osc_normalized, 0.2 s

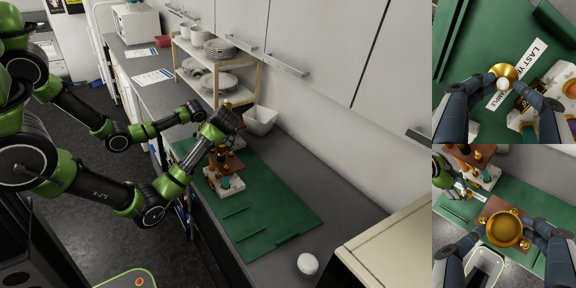R 626 0 1227, 42 27 -87, 56 -83 1, 59, tips 0 -38 145, 12 37 147, -12 38 147. L 676 247 1045, 0 -1 -100, 89 46 0, 30, tips 0 24 145, 12 -23 146, -12 -22 146. Base. Camera 240 -701 1856, 36 70 -62, 89 -47 -1

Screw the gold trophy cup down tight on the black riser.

[0.004, 0.000, -0.001, 0.005, -0.003, 0.015, 0.07, 0.000, 0.000, 0.000, 0.000, 0.000, 0.000, 0.000, 0.000, 0.000, 0.000, 0.000, 0.000, 0.000, 0.000, 0.000, 0.52, 0.000, 0.000, 0.000, 0.000, 0.000, 0.000, 0.000, 0.000, 0.000, 0.000, 0.000, 0.000]
